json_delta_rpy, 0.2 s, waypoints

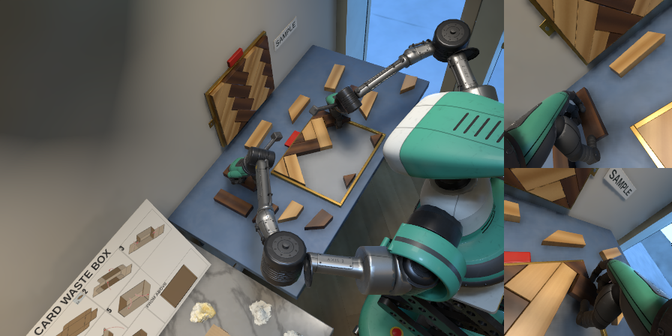R 541 -226 830, -2 -3 -100, 72 -69 0, 22, tips 17 21 107, 17 72 108, 6 45 62, -10 43 56, -22 42 51. L 658 120 821, -8 0 -100, -100 0 8, 30, tips 16 -16 107, 16 -78 108, 6 -43 74, -10 -40 66, -21 -39 59. Base. Camera 62 665 1990, 43 -41 -81, -81 -57 -14

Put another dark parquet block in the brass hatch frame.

{"right": {"position": {"x": -0.7, "y": 0.2, "z": -7.5}, "grip": 0.08, "thumb": {"thumb_x": 1.5, "thumb_y": 17.4, "thumb_z": -6.7}, "index": {"index_x": 2.7, "index_y": -17.4, "index_z": -6.8}, "middle": {"middle_x": 0.0, "middle_y": 0.0, "middle_z": -0.1}, "ring": {"ring_x": -0.3, "ring_y": -0.6, "ring_z": 0.5}, "little": {"little_x": 0.4, "little_y": 0.1, "little_z": 0.1}}, "left": {"position": {"x": -0.7, "y": 0.2, "z": -3.5}, "grip": 0.32, "thumb": {"thumb_x": 0.0, "thumb_y": -0.7, "thumb_z": 0.0}, "index": {"index_x": 0.0, "index_y": -0.1, "index_z": 0.0}, "middle": {"middle_x": 0.0, "middle_y": 0.0, "middle_z": 0.1}, "little": {"little_x": 0.3, "little_y": 0.0, "little_z": 0.2}}, "base": {"forward": 0.0, "left": -0.1, "turn_left": 0.0}}
